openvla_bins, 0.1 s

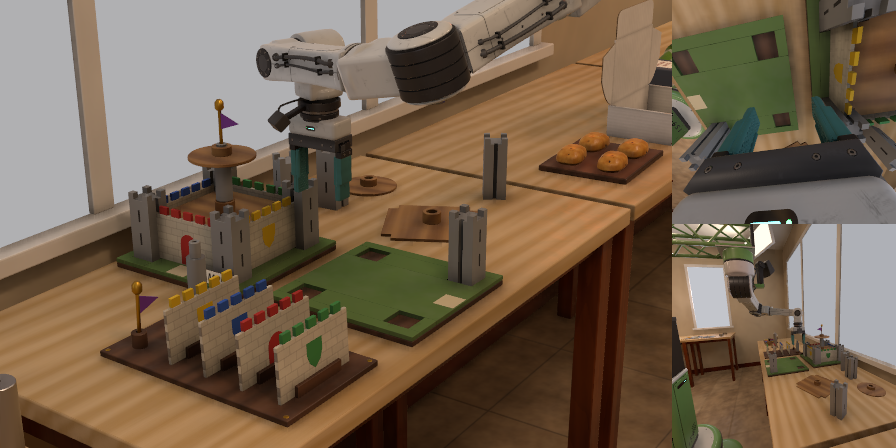R -24 -60 1858, 2 94 35, -81 -19 56, 74. Base. Camera 771, -2 -93 -35

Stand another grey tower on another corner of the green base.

129 126 135 127 132 130 201 128 128 128
